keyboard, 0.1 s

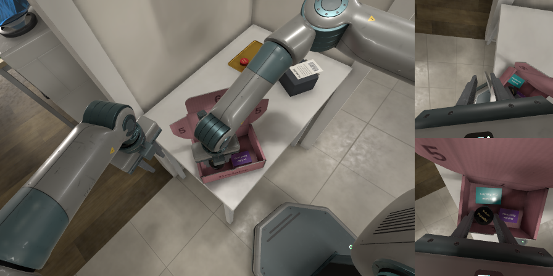R -34 670 272, -3 99 13, 97 -1 23, 57. L -212 556 231, -2 99 10, 50 -8 86, 40. Base. Camera 1539, -9 88 47, 99 10 0

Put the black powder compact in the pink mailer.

R> a1 f9 x3
